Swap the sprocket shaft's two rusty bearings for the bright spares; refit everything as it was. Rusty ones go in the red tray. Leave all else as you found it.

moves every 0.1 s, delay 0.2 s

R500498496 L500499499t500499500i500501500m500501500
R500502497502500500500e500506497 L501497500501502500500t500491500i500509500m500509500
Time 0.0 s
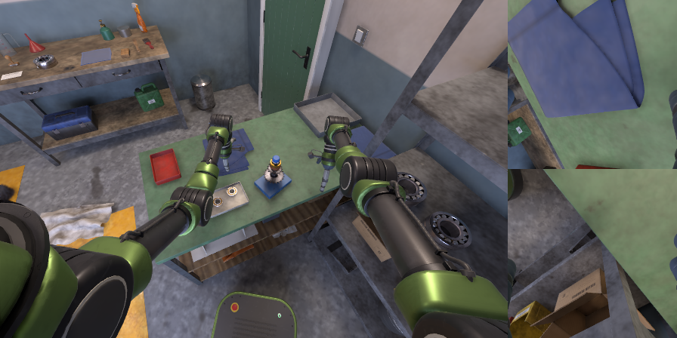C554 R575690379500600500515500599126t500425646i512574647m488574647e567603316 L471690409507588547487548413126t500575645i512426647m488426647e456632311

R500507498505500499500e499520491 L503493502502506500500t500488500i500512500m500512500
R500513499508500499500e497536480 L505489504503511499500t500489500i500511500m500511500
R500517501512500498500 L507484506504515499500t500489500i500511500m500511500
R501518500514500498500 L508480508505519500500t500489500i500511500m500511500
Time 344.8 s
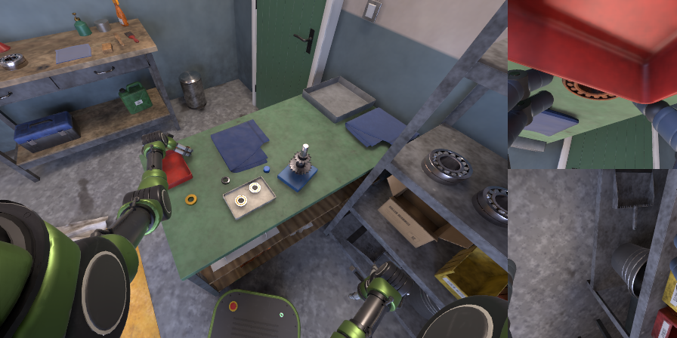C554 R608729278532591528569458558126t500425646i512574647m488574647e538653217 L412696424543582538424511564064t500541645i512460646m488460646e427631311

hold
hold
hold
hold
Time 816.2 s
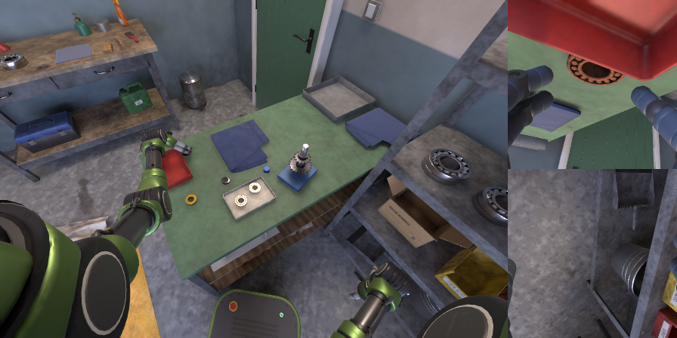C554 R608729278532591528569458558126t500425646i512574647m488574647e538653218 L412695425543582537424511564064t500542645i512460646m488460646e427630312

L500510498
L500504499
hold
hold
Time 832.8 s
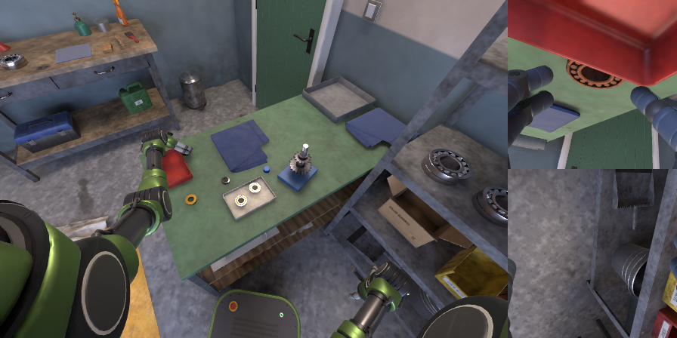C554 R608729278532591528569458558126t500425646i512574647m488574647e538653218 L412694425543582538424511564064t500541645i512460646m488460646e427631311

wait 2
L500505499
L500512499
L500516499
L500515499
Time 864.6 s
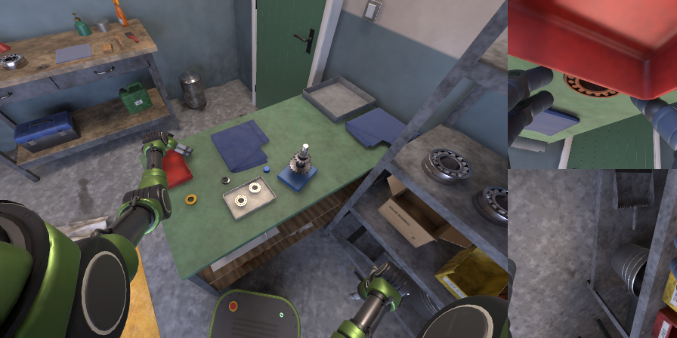C554 R608729278532591528569458558126t500425646i512574647m488574647e538653218 L412698425544582537424511564064t500541646i512460646m488460646e427629312

hold
hold
L501493499t500501499
L501487499
L501483499
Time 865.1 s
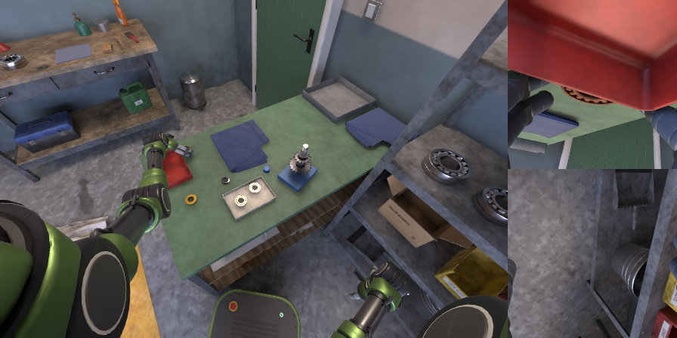C554 R608729278532591528569458558126t500425646i512574647m488574647e538653218 L412699425543582537424511564064t500541646i512460646m488460646e427629313

L501483498
L501488498
hold
hold
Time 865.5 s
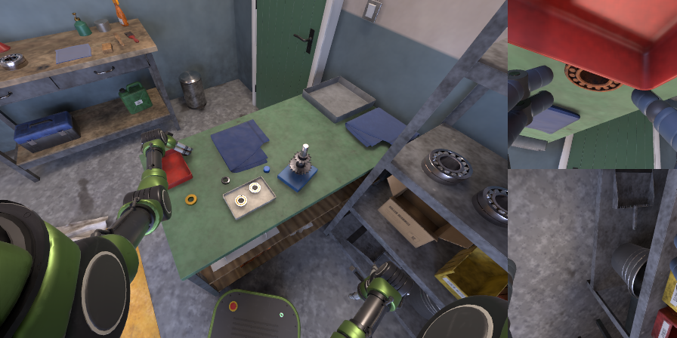C554 R608729278532591528569458558126t500425646i512574647m488574647e538653218 L412694425543582537424511564065t500542645i512460646m488460646e427631311

hold
L500505500
L501511500
L501515499
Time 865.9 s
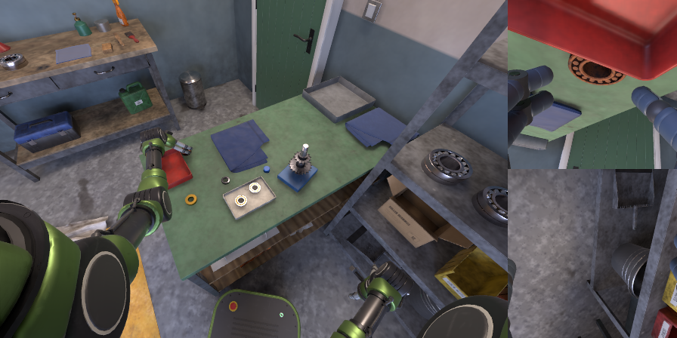C554 R608729278532591528569458558126t500425646i512574647m488574647e538653218 L412694425543582537424511564065t500542645i512460646m488460646e427631311

L501514499
L500509498500499500500
hold
L500500499
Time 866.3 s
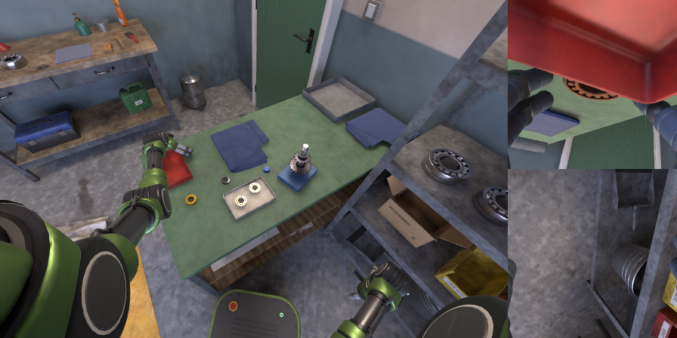C554 R608729278532591528569458558126t500425646i512574647m488574647e538653218 L413699425543582537424511564065t500542645i512460646m488460646e427629312

hold
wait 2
L501493499
L501487499
L501483499
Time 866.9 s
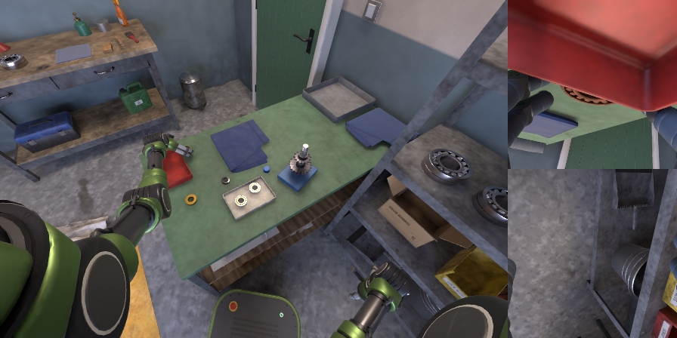C554 R608729278532591528569458558126t500425646i512574647m488574647e538653218 L412699425543582538424511564065t500542645i512460646m488460646e427629312

L501483498
L501488498
hold
hold
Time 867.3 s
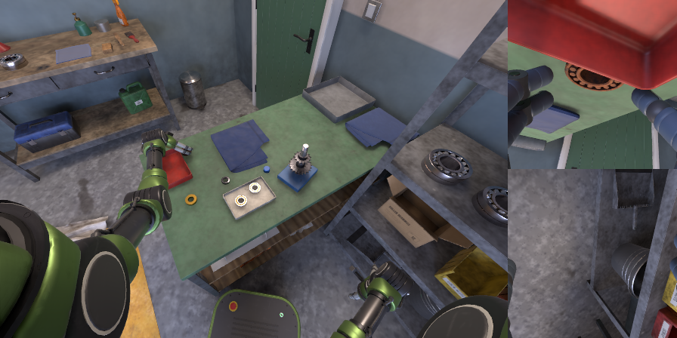C554 R608729278532591528569458558126t500425646i512574647m488574647e538653218 L413694425543582538424511564065t500542645i512460646m488460646e427631311

hold
hold
L500505499
L499511499
L499515499
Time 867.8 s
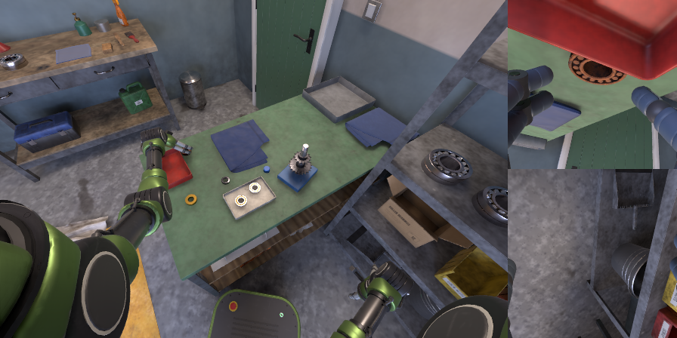C554 R608729278532591528569458558126t500425646i512574647m488574647e538653218 L413693425543582538424511564065t500542645i512460646m488460646e428631311

L500514499
L501509498
L501504498
hold
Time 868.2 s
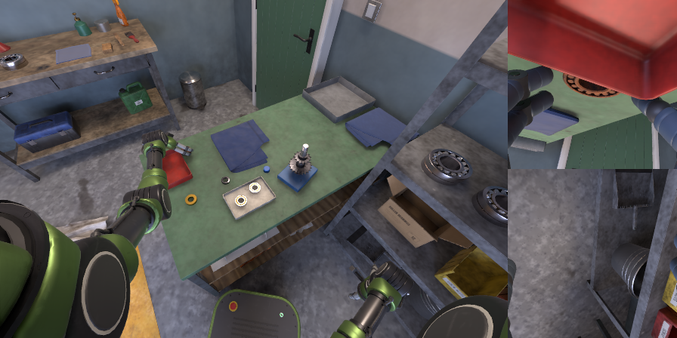C554 R608729278532591528569458558126t500425646i512574647m488574647e538653217 L412698425543582538424511564065t500542645i512460646m488460646e427629312

hold
L500499499
hold
Lt500500501
L500495499
L500490499t500500501
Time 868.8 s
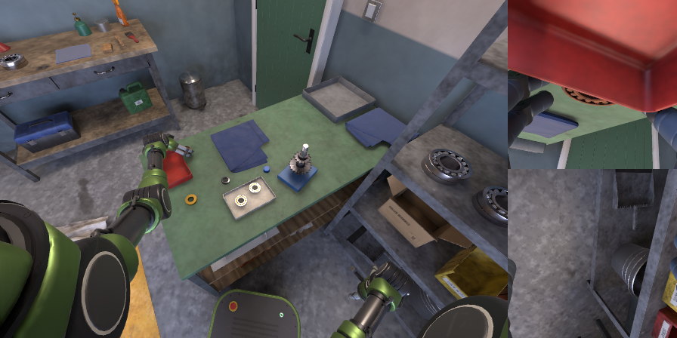C554 R608729278532591528569458558126t500425646i512574647m488574647e538653218 L412699425543582538424511564064t500542645i512460646m488460646e427629312

L501485499
L501483499
L501485499
hold
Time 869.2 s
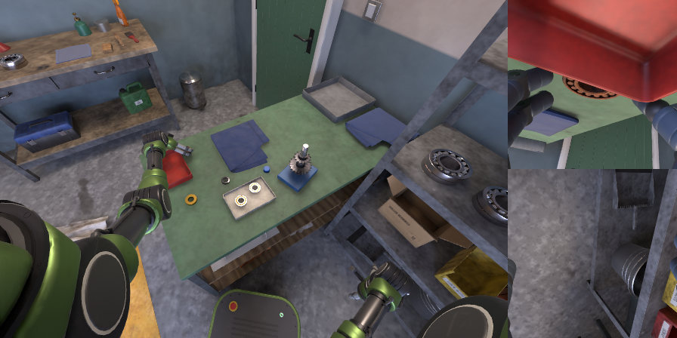C554 R608729278532591528569458558126t500425646i512574647m488574647e538653217 L412696425543582538424511564065t500542646i512460646m488460646e427630311

hold
hold
hold
L500505499
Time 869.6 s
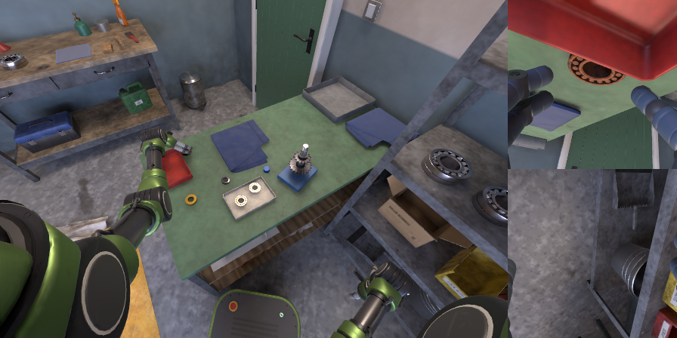C554 R608729278532591528569458558126t500425646i512574647m488574647e538653218 L412693425543582538424511564064t500542646i512460646m488460646e427631311

L501511499501501500500
L501515499
L501514499
L500509499500500500500
hold
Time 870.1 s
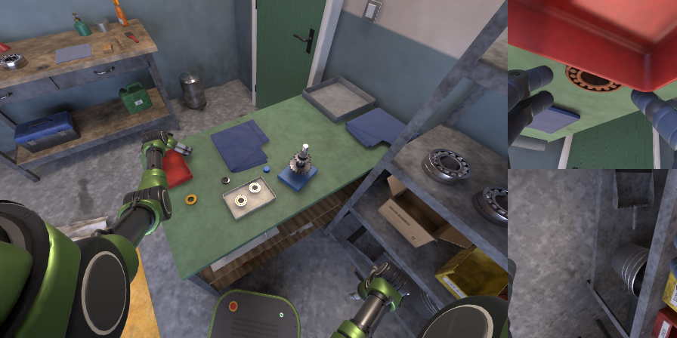C554 R608729278532591528569458558126t500425646i512574647m488574647e538653218 L413698425544582538424511565064t500542646i512460646m488460646e427630312

hold
Lt500500499
hold
hold
L501493499
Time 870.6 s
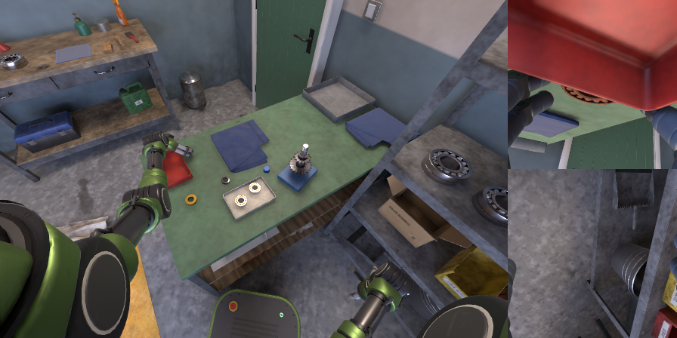C554 R608729278532591528569458558126t500425646i512574647m488574647e538653218 L412699425544582538424511564064t500541645i512460646m488460646e427629312

L501487498
L501483498
L501484498
L501488499
hold
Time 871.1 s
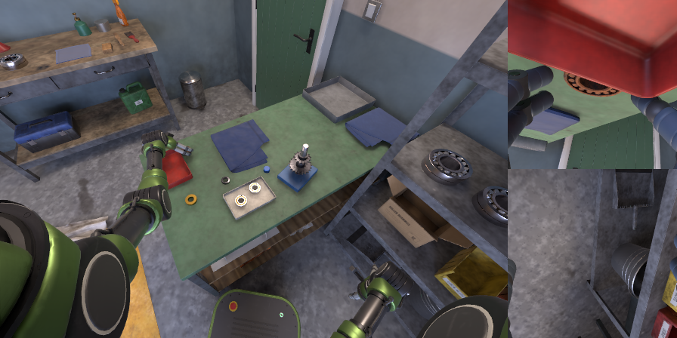C554 R608729278532591528569458558126t500425646i512574647m488574647e538653218 L413695425543582538424511564064t500542645i512460646m488460646e427631311

hold
L500498499
hold
hold
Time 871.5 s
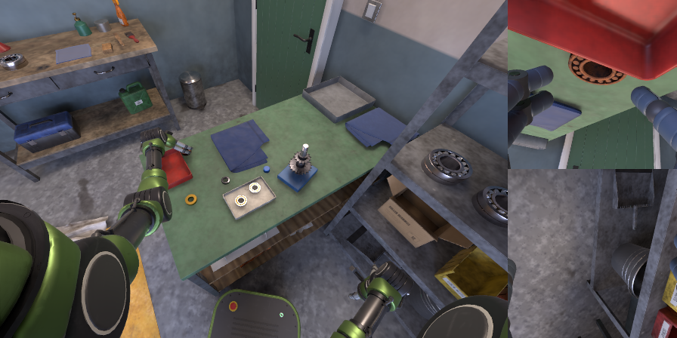C554 R608729278532591528569458558126t500425646i512574647m488574647e538653218 L413693425544582538424511564064t500542645i512460646m488460646e427631311

hold
L500506499
L500512499
L500516499
L500514498
L500509498
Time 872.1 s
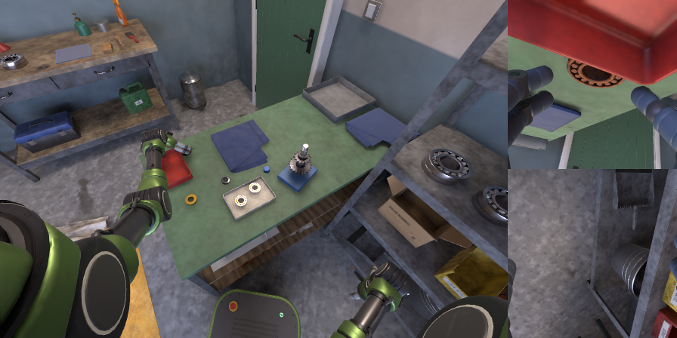C554 R608729278532591528569458558126t500425646i512574647m488574647e538653218 L412696425544582538424511564064t500542645i512460646m488460646e427630312

hold
hold
hold
L500493499t500500501
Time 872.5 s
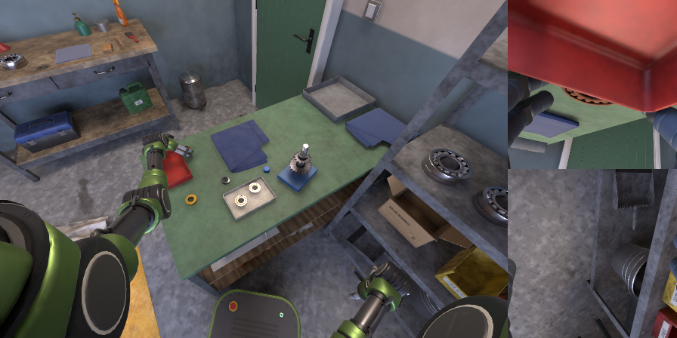C554 R608729278532591528569458558126t500425646i512574647m488574647e538653218 L412699425544582538424511564064t500541645i512460646m488460646e427630312

L500487499
L500483499
L501484499
L501488499
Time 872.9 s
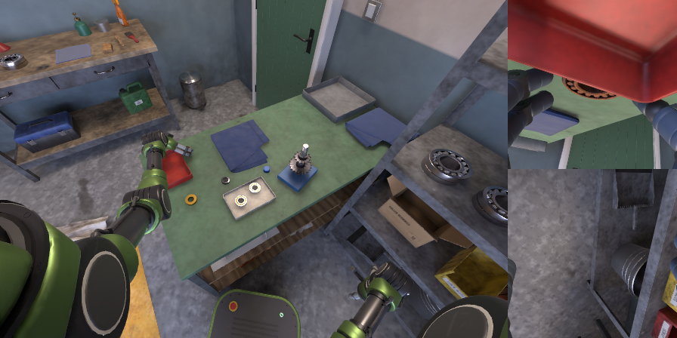C554 R608729278532591528569458558126t500425646i512574647m488574647e538653217 L412696425544582538424511564064t500542646i512460646m488460646e427630311

hold
hold
hold
hold
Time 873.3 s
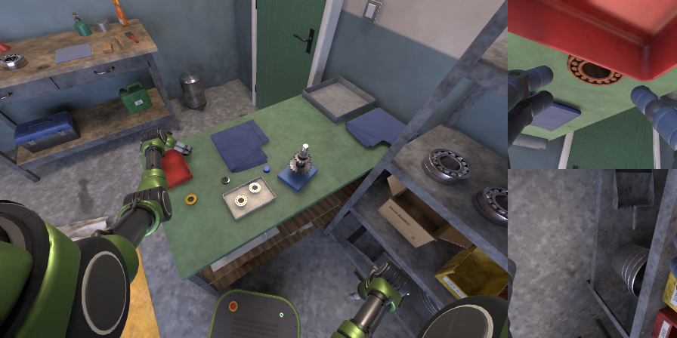C554 R608729278532591528569458558126t500425646i512574647m488574647e538653218 L412693425544582538424511564064t500542646i512460646m488460646e427631311

L501505499
L501511499500499500500
L501515499
L501514499
L501509498
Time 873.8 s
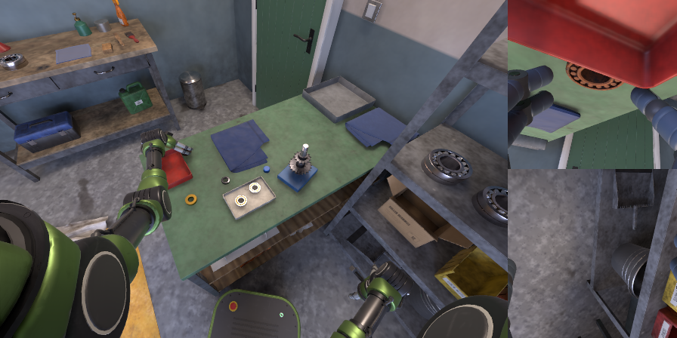C554 R608729278532591528569458558126t500425646i512574647m488574647e538653218 L412696425543582538424511564064t500542646i512460646m488460646e427630312

hold
hold
hold
L500500499t500500499
